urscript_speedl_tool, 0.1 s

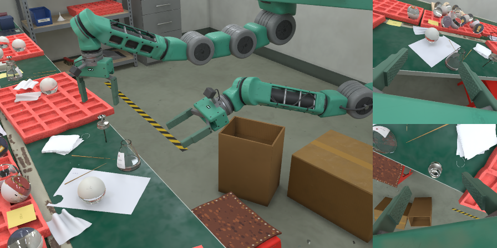R -305 525 1111, 0 100 0, -96 0 28, 104. L -47 552 921, -86 34 -37, -40 0 92, 104. Base. Camera 690, -2 49 87, 100 4 0

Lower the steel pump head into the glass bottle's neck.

speedl(in_tool([0.000, 0.000, 0.070, 0.00, 0.00, 0.00]), a=5) # right
rq_move(0) # right
speedl(in_tool([-0.069, 0.000, 0.025, 0.00, 0.00, 0.00]), a=5) # left
rq_move(0) # left
set_base([0.000, 0.000, 0.00])
